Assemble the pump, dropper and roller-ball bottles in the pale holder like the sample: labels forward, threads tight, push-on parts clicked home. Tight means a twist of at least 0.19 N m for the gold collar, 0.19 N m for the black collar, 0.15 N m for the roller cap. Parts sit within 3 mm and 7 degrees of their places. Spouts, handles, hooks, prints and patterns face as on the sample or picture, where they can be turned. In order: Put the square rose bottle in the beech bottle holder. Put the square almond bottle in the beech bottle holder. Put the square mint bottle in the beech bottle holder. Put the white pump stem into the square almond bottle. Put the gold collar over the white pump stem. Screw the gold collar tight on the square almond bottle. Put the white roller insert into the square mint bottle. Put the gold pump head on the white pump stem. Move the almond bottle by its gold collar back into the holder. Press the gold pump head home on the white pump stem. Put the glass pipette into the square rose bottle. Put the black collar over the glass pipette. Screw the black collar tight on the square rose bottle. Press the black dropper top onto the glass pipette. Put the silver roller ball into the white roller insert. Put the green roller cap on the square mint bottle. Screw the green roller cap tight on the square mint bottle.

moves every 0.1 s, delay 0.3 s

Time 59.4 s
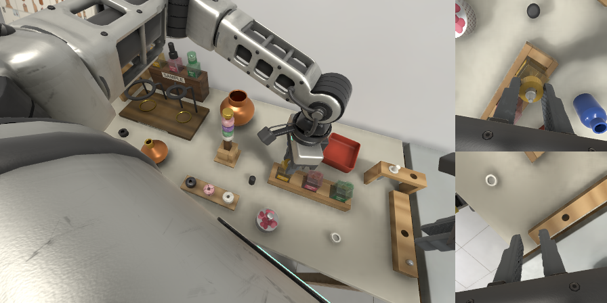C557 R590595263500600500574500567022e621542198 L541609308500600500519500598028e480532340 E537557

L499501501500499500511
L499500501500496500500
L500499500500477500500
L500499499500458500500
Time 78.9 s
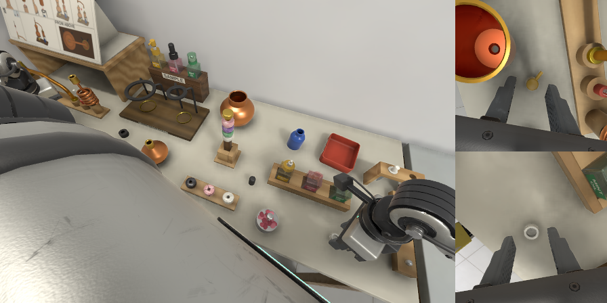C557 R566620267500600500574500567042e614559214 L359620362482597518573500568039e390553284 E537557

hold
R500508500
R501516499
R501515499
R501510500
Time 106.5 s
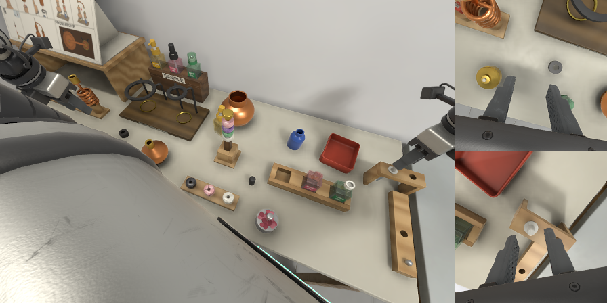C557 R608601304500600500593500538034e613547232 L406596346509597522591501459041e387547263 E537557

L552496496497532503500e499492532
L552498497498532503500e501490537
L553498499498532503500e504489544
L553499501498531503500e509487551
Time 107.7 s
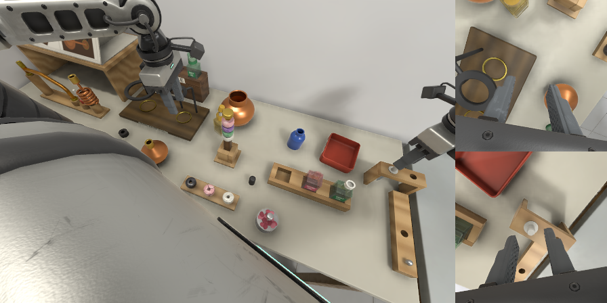C557 R608601304500600500593500538034e613547232 L474593346505600498469500405041e405530320 E537557

L537503512502523502500
L525502508502516501500
L513501504501508500500
hold
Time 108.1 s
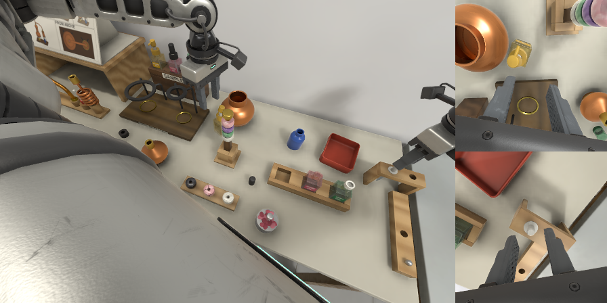C557 R608601304500600500593500538034e613547232 L493595351500600499432499426041e425524335 E537557

hold
hold
hold
L500511501
L501524502500499500500
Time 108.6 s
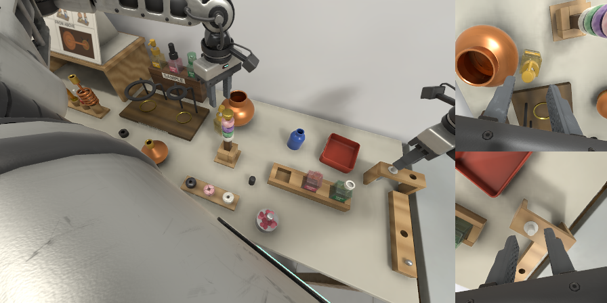C557 R608601304500600500593500538034e613547232 L497595352500600500427500431041e428524336 E537557

L501533501500498500500
L500535500
L500527500
L500516500
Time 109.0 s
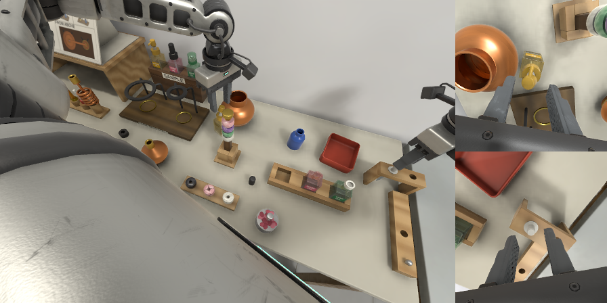C557 R608601304500600500593500538034e613547232 L497606353500600500429500430041e430527337 E537557

L500506500
hold
L500500500
L500500500500500500482
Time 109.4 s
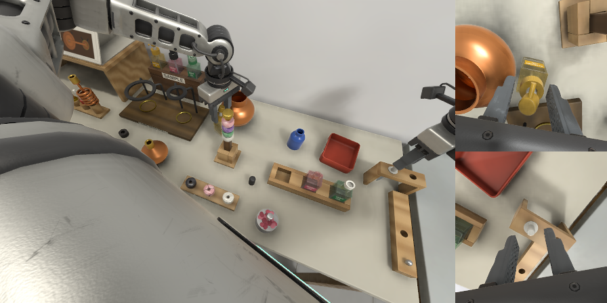C557 R608601304500600500593500538034e613547232 L497612353500600500429500430041e432529338 E537557

hold
hold
hold
hold
L500500500500500500494
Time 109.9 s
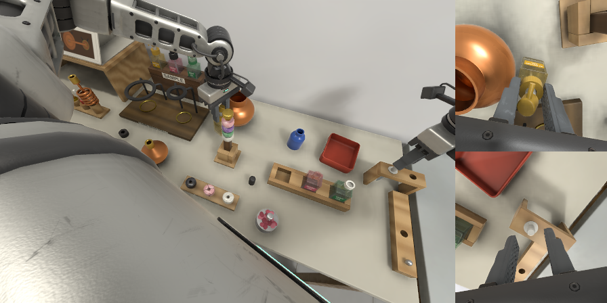C557 R608601304500600500593500538034e613547232 L497612353500600500429500430028e432530338 E537557

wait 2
L500490500
L500479500
L500471500
L501467500e494488497
L503466500500503500500e498485498
L508468499500507500500e505489501
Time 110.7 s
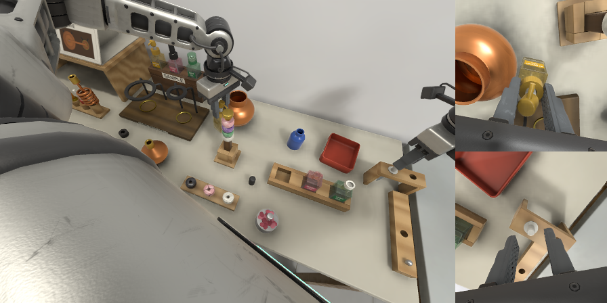C557 R608601304500600500593500538034e613547232 L497605353500600500429500430028e430527337 E537557

L524475499500513500500e521489507
L540483497500519500500e537491512
L546492489500523500500e543495512
L544499479500524500500e540496509
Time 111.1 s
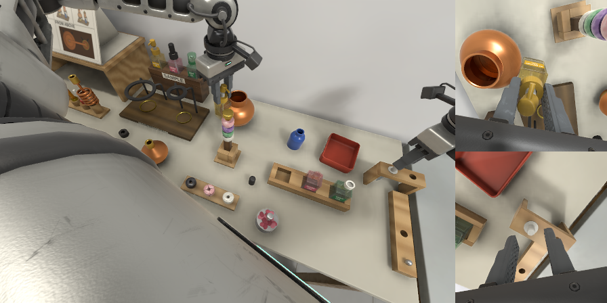C557 R608601304500600500593500538034e613547232 L504591352500600500419500441028e433522338 E537557

L538504470500523500500
L533507464500523500500
L528510460500523500500
L525511457500523499500
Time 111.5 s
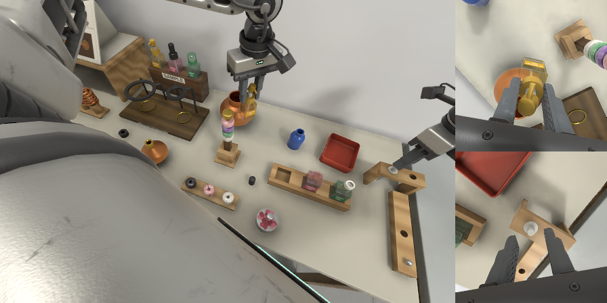C557 R608601304500600500593500538034e613547232 L521590344500600500405500469028e450520342 E537557

L523512456499523499500
L522512457500523500500e534504498
L521514458500523500500e536504496
L520516462500521500500e536507494
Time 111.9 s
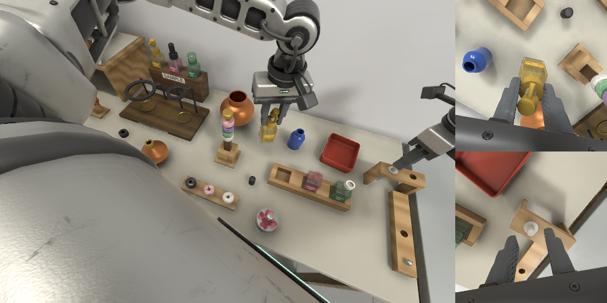C557 R608601304500600500593500538034e613547232 L533595323500600500400500508028e464522342 E537557

L514514473500515500500e526507495
L508511484499510500500
L504507493499506500500
L502504497
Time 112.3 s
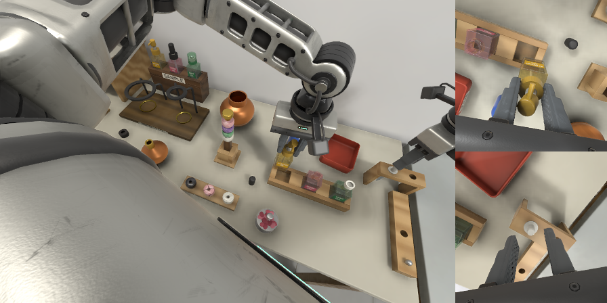C557 R608602304500600500593500538034e613547232 L540601310500600501406499533028e479525340 E537557

L501501499500501500500
hold
L500500500
hold
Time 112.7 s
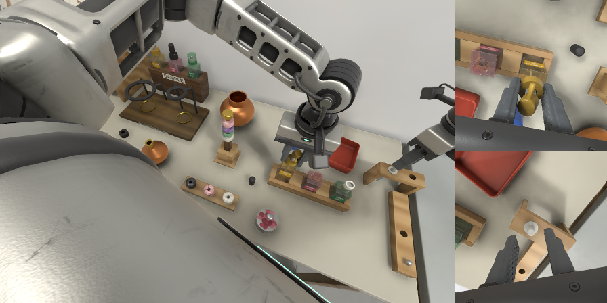C557 R608602304500600500593500538034e613548232 L541604308500600500408500539028e481526340 E537557

hold
L499500500501500499500
L499502499501500497500
L498503499502500495500
L498504499502500495500
L499504500
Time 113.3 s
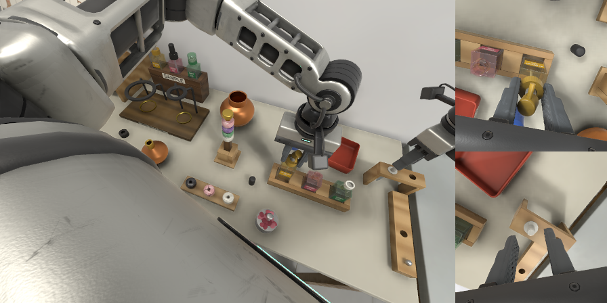C557 R608602304500600500593500538034e613548232 L541604308501600501408501539028e480526340 E537557

L499503500
L498502499
L497501498
L498501499500500501500
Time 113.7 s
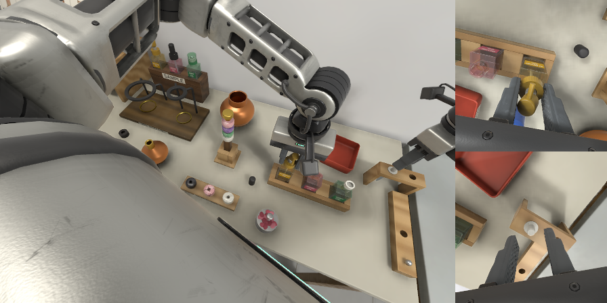C557 R608602304500600500593500538034e613548232 L540606307506600503408505539028e478527340 E537557

L500502500499500503500
L501504501498500504500
L502504501498500504500
L503504502499500504500
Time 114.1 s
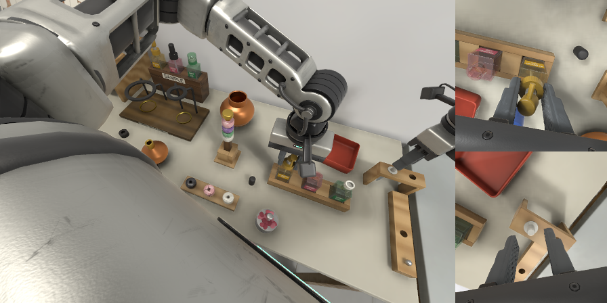C557 R608602304500600500593500538034e613548232 L540606307506600502408504539028e479527340 E537557

L502504501
L501504501
L500505500
L500506500
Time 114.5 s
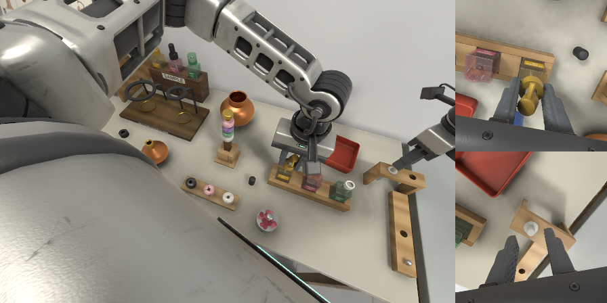C557 R608602304500600500593500538034e613548232 L541608308500600500408500539028e481529340 E537557

L500506500
hold
L500502500
hold
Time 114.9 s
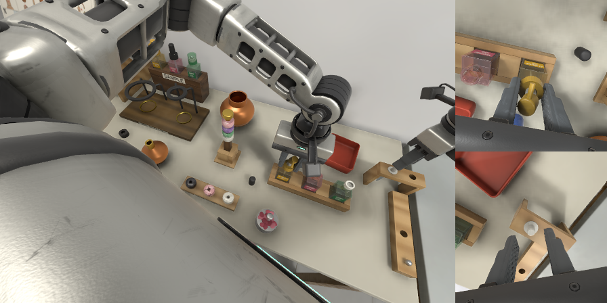C557 R608602304500600500593500538034e613548232 L541611308500600500408500539028e482530340 E537557

hold
L500500500
hold
hold
hold
L500500500500500500512
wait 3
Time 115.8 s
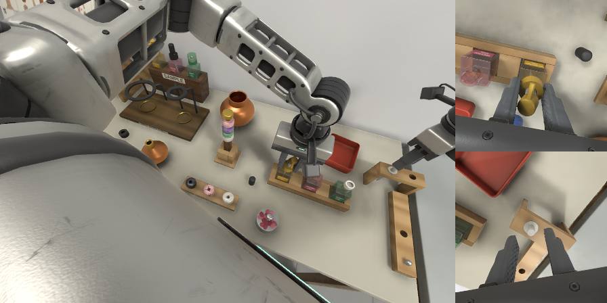C557 R608602304500600500593500538034e613548232 L541610308500600500408500539028e482530340 E537557

L500500500500501500500
L500496500500506500500
L500492500500511500500
L500486500500517500500
L500483500500521500500
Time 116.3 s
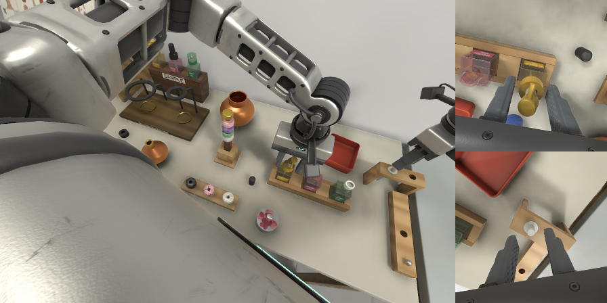C557 R608602304500600500593500538034e613548232 L541610308500600500409500542040e482530340 E537557

L500485500500518500500
L500490500500513500468
L500495500500507500500
hold
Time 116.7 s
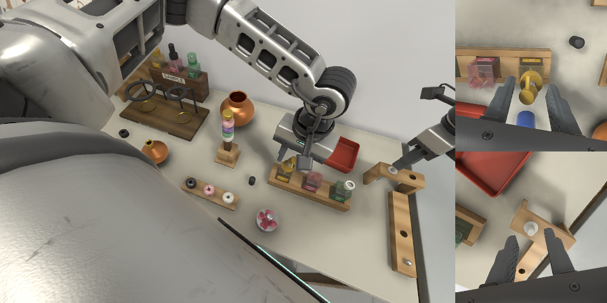C557 R608602304500600500593500538034e613548232 L541604308500600500424500565040e480526340 E537557

hold
hold
hold
L500501500
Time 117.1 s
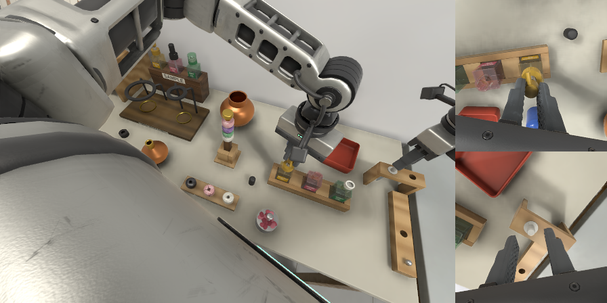C557 R608602304500600500593500538034e613548232 L541602308500600500428500569016e480525340 E537557

L500502500
L500504500500501501500
L500506500
L499509500
L499511500500500500500
L499514500
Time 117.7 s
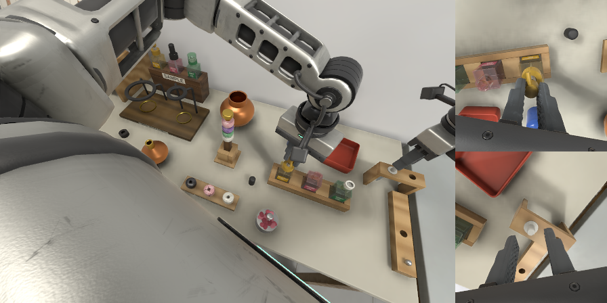C557 R608602304500600500593500538034e613548233 L541602308500600500428500570016e481526340 E537557

L499516501
L499517500
L499519500
L499520500
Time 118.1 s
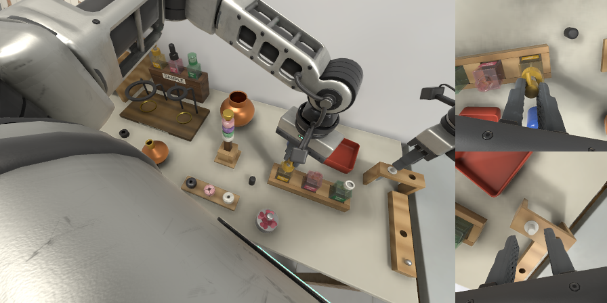C557 R608602305500600500593500538034e613548233 L542603308501600501429500570016e481526340 E537557

hold
hold
R501507501 L499508500
R501514501 L499502500499500501514
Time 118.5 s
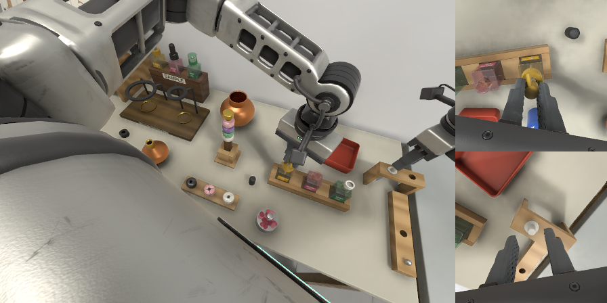C557 R608602305500600500593500538034e613548233 L542604308501600501428500570016e481527340 E537557

R500516500 L499500500
R500514500 L499499500
R500511500 L500493500
R500508500500500500474 L500488500
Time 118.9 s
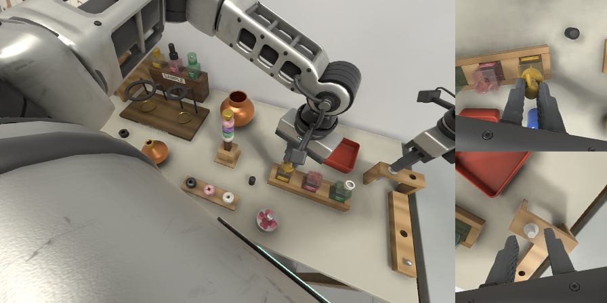C557 R608605304500600500593500538034e612549232 L541604308500600500428500570030e481527340 E537557

L500486500
L500487500
L500493500
hold
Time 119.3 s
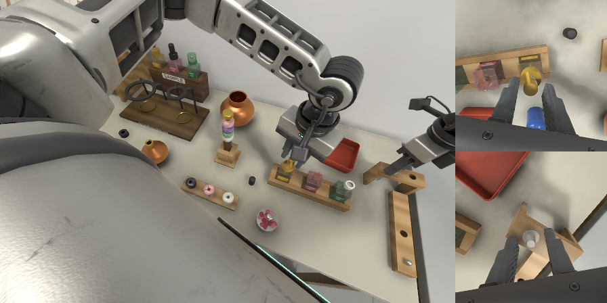C557 R608610304500600500593500538013e612551232 L541601308500600500428500570030e480524340 E537557

hold
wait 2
R500489500 L495498510500493500500
R500477500 L488496522500485500500
R500469500 L481494534500477499500e468495506
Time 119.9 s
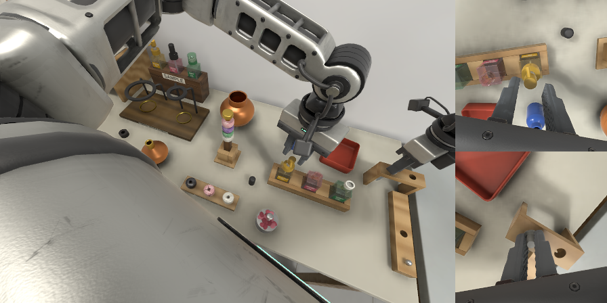C557 R608610304500600500593500538010e612551232 L541598308500600500428500570030e480524340 E537557

R500467500 L476493541500471500500e463493505
R499465500 L472493543500468500500
R495465500 L468493541500467500500
R480470498 L464494537500467500500
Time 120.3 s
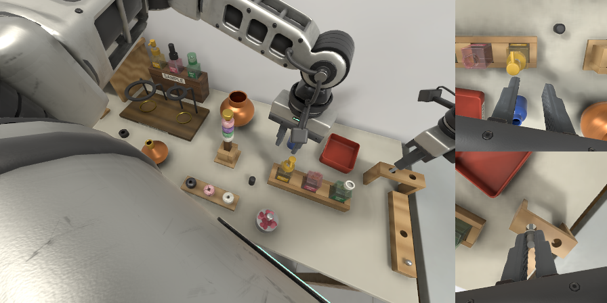C557 R608599304500600500593500538010e613546232 L535596319500600500413500549030e467522342 E537557

R463477497 L461494534500468500500
R452488496 L457495530500468501500
R448497496 L454496526500468501521e454498489
R447504496 L452498521501468500500
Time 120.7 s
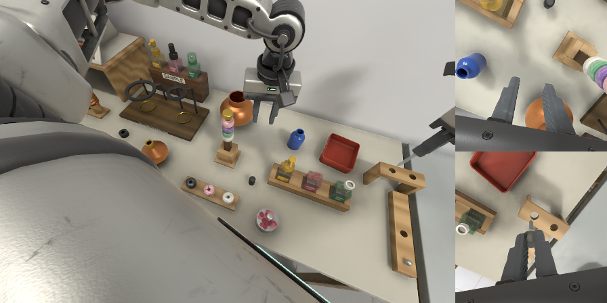C557 R602585304500600500593500538010e613541234 L521593336501600500400501501030e448522342 E537557

R447508496 L450498515501468500500
R447510496 L448499510500468501500
R451510496e488498518 L448500506500468501500
R463509497e491495514 L448500503500468500500
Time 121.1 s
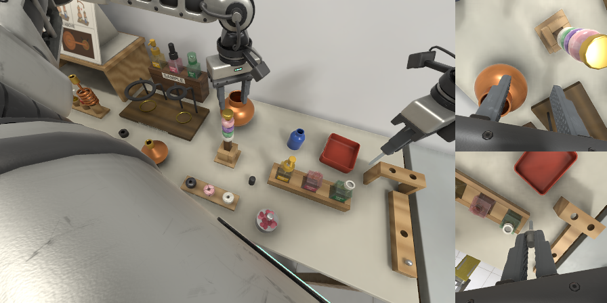C557 R579584302500600500593500538010e610543240 L500591346501600500411501454051e427522336 E537557

R477506498 L448501501500468500500
R488504498 L448501500500468500500
R494502499 L447501500500468501500
L447501500500468501500
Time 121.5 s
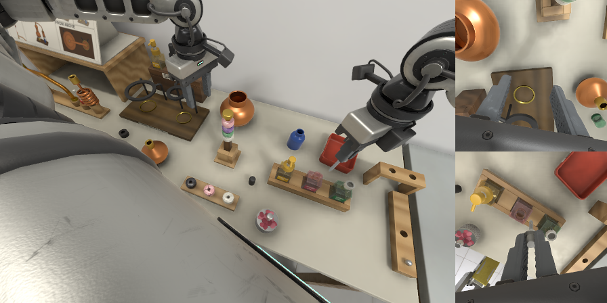C557 R560589301500600500593500538010e606543246 L475591349501600500449500414051e408528323 E537557

R499500501 L447501500500468500500
L447503500500468500500e480516460
R500500500 L448507500500468500500e485515463
L450513500500467501500e488512466
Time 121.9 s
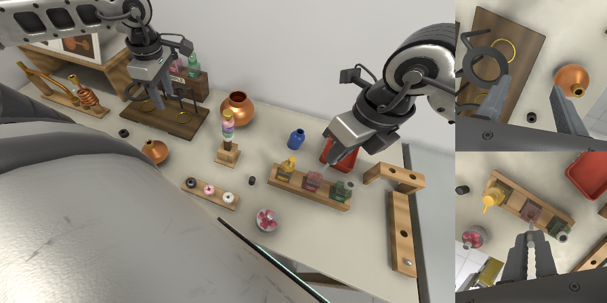C557 R558589300500600500593500538010e605543247 L454592349500600500489500401051e394535305 E537557

L451518500499467501500e491508471
L456526500500468500500e494506476
L462534500500468500500e496506481
L471541500500469501500e499506491
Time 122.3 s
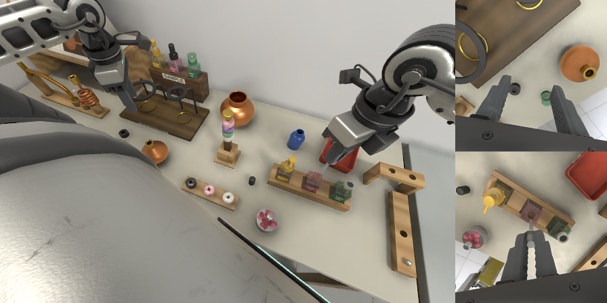C557 R558589301500600500593500538010e605544247 L432596349500600500538500408051e388541290 E537557

L481544501500470501500e501507499
L490537500500476500500
L496525500501484500500
L499513500501492500500
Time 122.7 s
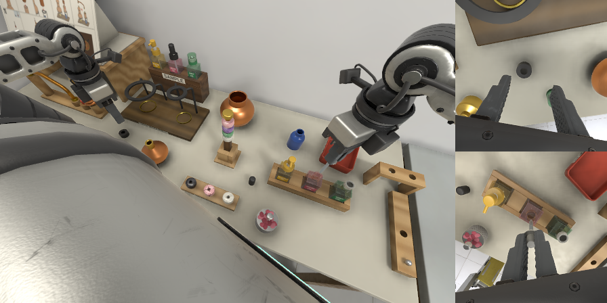C557 R558589301500600500593500538010e605544246 L416614349500600499580500441051e388543285 E537557

hold
hold
hold
hold
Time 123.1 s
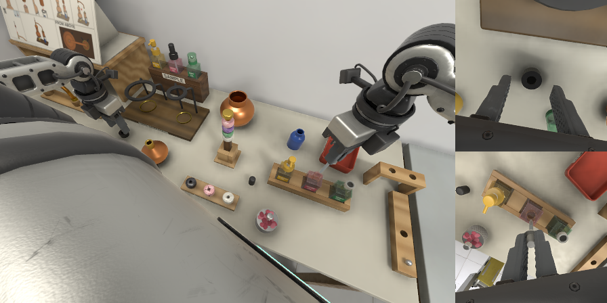C557 R558589301500600500593500538010e605544247 L415621349500600500589500454051e388544286 E537557

R500507500
R499515500
R500522500
R500525499
R500520500
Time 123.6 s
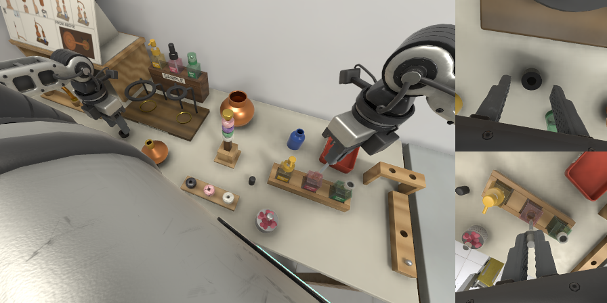C557 R558592301500600500593500538010e605545246 L415621349500600500588500453051e388544286 E537557

R500513500
R500506500
hold
hold
